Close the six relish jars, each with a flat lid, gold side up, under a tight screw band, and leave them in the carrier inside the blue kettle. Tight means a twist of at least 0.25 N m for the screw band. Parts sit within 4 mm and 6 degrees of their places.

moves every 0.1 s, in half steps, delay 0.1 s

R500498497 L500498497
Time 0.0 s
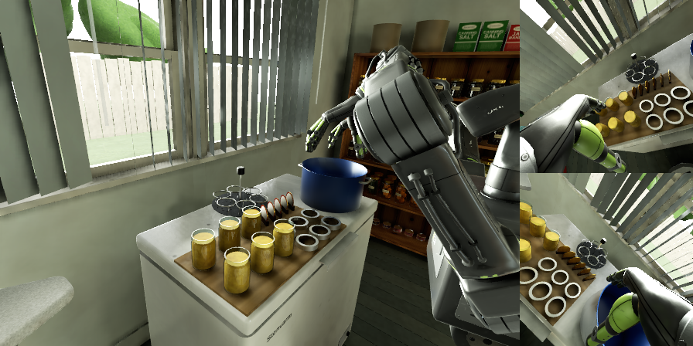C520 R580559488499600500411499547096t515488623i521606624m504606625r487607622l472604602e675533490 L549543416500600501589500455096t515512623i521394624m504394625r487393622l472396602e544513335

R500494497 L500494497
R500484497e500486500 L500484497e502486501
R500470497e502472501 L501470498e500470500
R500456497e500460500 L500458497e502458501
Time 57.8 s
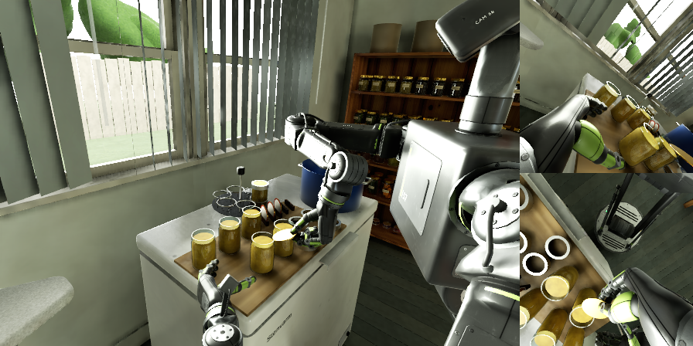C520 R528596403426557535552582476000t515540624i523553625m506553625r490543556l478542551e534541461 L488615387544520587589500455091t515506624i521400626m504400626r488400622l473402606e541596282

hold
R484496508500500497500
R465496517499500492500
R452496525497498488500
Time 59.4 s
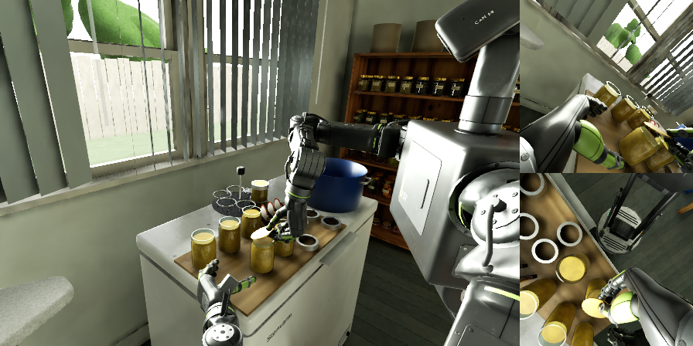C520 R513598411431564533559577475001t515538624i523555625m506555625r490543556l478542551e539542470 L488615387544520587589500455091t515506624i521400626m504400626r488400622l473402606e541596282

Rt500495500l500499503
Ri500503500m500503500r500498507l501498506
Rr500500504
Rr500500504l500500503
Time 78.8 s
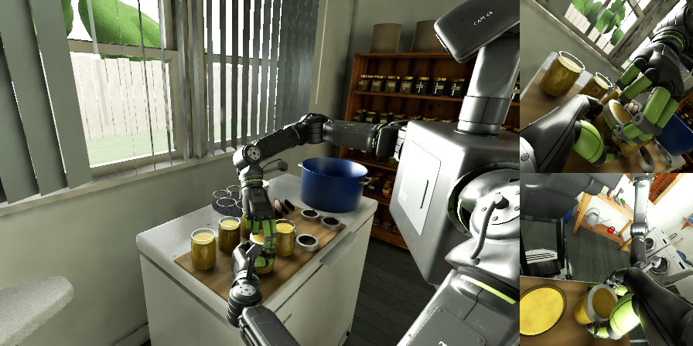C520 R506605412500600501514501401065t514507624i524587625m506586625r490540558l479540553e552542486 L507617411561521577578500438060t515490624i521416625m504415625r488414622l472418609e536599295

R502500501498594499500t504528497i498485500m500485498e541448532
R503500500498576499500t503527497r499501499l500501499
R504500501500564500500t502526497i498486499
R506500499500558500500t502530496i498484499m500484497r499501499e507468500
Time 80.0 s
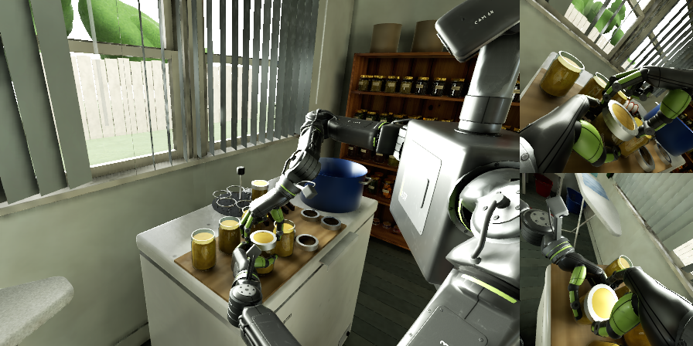C520 R507605413500600499400500498065t515506624i523587626m506586625r490543556l478542551e552541486 L507617411561521577578500438060t515490624i521417625m504415625r488415622l472419609e536599296

R502500497503548500500e461506462
R501500498501546498500
R500500500501546498500t508534495m499482496
R502500501503544500500
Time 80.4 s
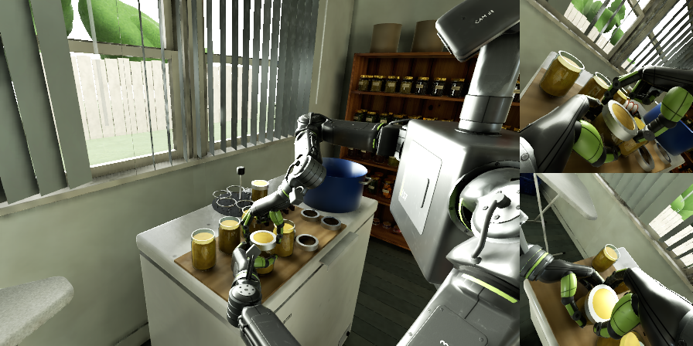C520 R507605412500600499404500528064t510507624i524586626m507586625r490543556l478542551e547542480 L507617411562520576578500437060t515490624i521417625m504415625r488415622l472419609e536599296

R503498500500488500500t512534495 L503498500500500500500
hold
hold
hold
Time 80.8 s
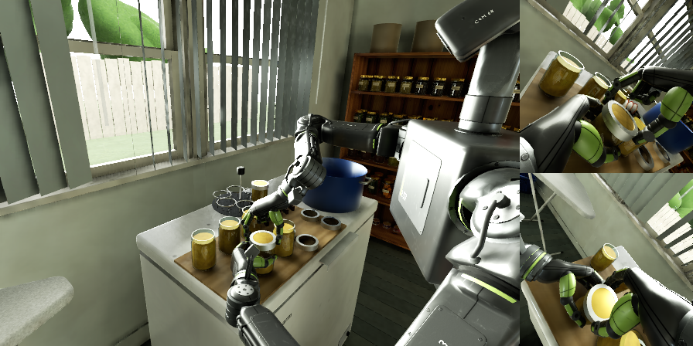C520 R507605413500600499404500527064t515506625i523586626m505585625r490543556l478542551e547543480 L507616411562520576577500437060t515490624i521417625m504415625r488415622l472419609e536599296

hold
R501498496500508500500 Lt502462492m499512499r500505500l501502500
R502498497500514500500e488496486
R502498497500516500500
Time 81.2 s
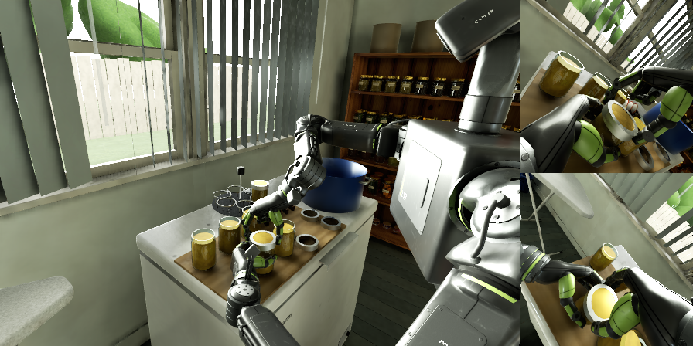C520 R507605412500600499405500531064t513506624i524586626m505585625r490543556l478542551e546543479 L507616411562520576577500436060t515490624i521417625m504415626r488415622l473419609e536599296

R501498498500514500500
R501498498500510500500
Rt512534495i497483498
hold
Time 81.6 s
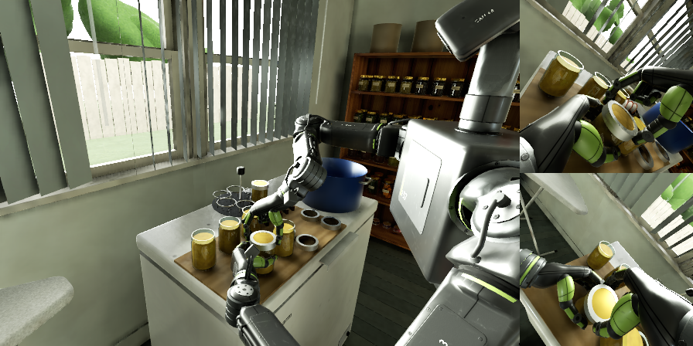C520 R507605412500600499407500536064t512506624i524586626m506585625r490543556l478542551e544543477 L507616411563520575577500436060t514490624i521417625m503415626r488415622l473419609e536599296

hold
R501496498500500500500 Lt501480498i500510499m500506499r500503500l500501500
R501496498500496500500t514534495i497484499m500484497 L500498500t501500500i500500501m500501500r500500501l500501500
R501494498500496500500 L500498497t500502500i500498500m500498500r500498500l500498500
R501492498 Lt500503500i500496500m500495500r500495500l501498500
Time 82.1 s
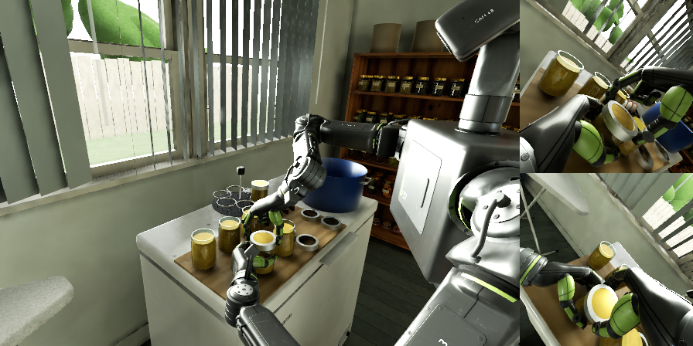C520 R507605412500600499406500533064t516506625i523586626m506585625r490543556l478542551e545543478 L507616411563520575577500436062t514493624i521416626m504415626r488414623l473419609e536599296

R500482500t505534494 L498498496t500509499i500489499m500489499r500489499l500489499
R501468498499506502500t498534494i499482498 L495496494t501517499i500484499m500484499r500487499l500485497
R503442500499504502500t495534494 L493494490t501513500i500489500m500490500
R502416501502496501500t494533495m501486497 L492494487t500505501r500496500
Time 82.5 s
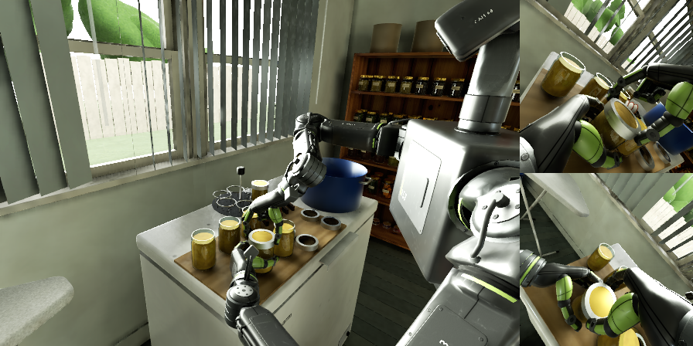C520 R506602412500600499406500535064t525507625i522587626m505583625r490543556l478542551e545541478 L506616410562520576578500437082t515502623i521406625m504405626r488404622l473408608e536599296

R501400508502494501500e517442515 L493494485t500498501l499496498
R499400522500494500500t496528497i500485499m501489498e528442520 L493494485t500497501
R494416553500492500500m501488498e553458546 L493494490l499498499
R488438585500488500500t498529496 L493496493t500499500
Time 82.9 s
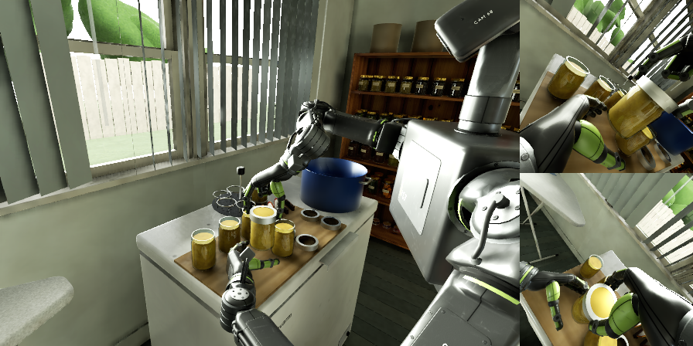C520 R506583414499600499405500532064t519506625i523587625m505584625r490543556l478542551e549531481 L504616407562520576578500437092t515507624i521401626m503400626r488400622l472401605e536598294

R486458608500484500500t499532495i498484499m501486497
R484470617500482500500t500533495m500485497
R483480619500482500500
R483488619500482500500 Lm501500499
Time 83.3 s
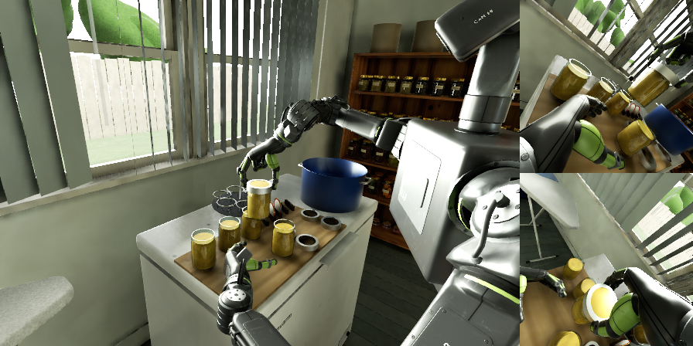C520 R502573440500600499402500519064t516506625i523587625m506585625r490543556l478542551e573531499 L503615407562520576578500437090t515506624i521401626m503400626r488400622l472400605e536598294

R481492618502482501500e583512533
R483496616502482501500
R483498616502482501500
R483502619502482501500
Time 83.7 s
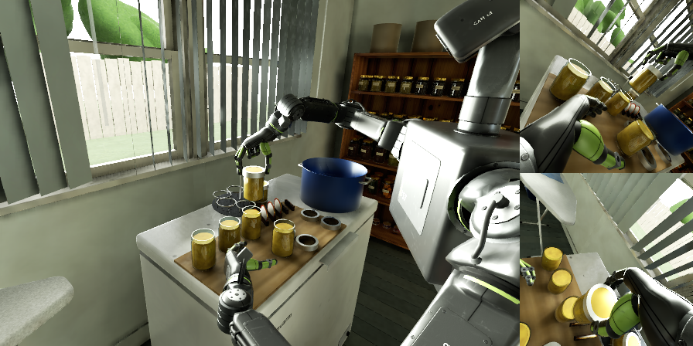C520 R498573466500600499400501506064t516506625i523587625m506585625r490543556l478542551e588535505 L503615407562520576578500437090t515506624i521401626m504400625r488400622l472400605e535598294

R483508619502482501500
R485512613502484501500
R486514594502486501500
R490514569502488501500
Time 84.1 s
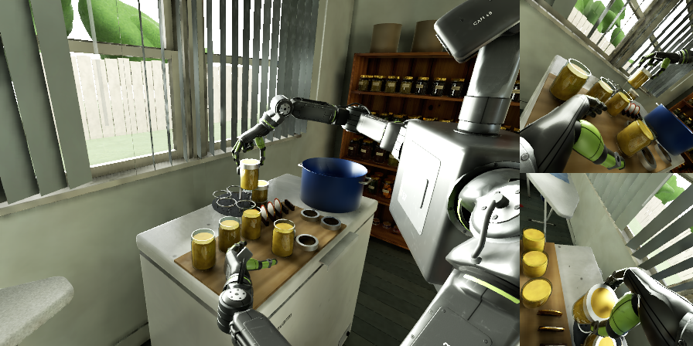C520 R494576492500600500400500493064t516506625i523587625m506585625r490543556l478542551e592538506 L503615407562520576578500437090t515506624i521401626m504400625r488400622l472400605e535598294

R494510535
R500504510t500532495m501485497
hold
R502496497
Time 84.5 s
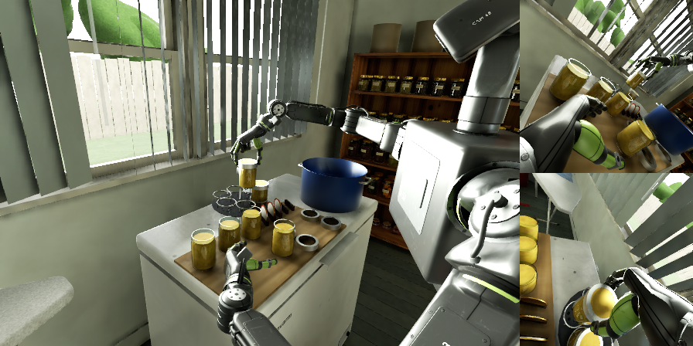C520 R493579499500600500401500489064t516506625i523587625m506585625r490543556l478542551e591539506 L503615407562520576578500437090t515506624i521401626m504400625r488400622l472400605e536598293

hold
hold
R502494497
hold
